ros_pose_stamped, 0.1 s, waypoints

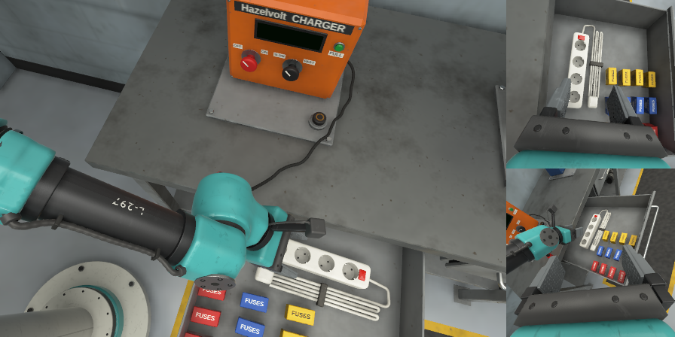R 521 -217 1114, 84 -1 -54, -17 -96 -24, 94. L 778 -116 909, 48 -50 -73, -70 -72 4, 60. Camera 667 -132 1451, 20 34 -92, 91 -41 4
right_pose: {position: {x: 0.5208, y: -0.2173, z: 1.1138}, orientation: {x: -0.868, y: 0.132, z: -0.475, w: 0.066}}
right_gripper: {position: 0.0940}
left_pose: {position: {x: 0.7777, y: -0.1163, z: 0.9094}, orientation: {x: 0.863, y: -0.343, z: 0.337, w: 0.154}}
left_gripper: {position: 0.0604}

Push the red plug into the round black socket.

right_pose: {position: {x: 0.5207, y: -0.2172, z: 1.1139}, orientation: {x: -0.868, y: 0.132, z: -0.475, w: 0.066}}
left_pose: {position: {x: 0.7344, y: -0.0930, z: 0.9221}, orientation: {x: 0.861, y: -0.339, z: 0.344, w: 0.160}}
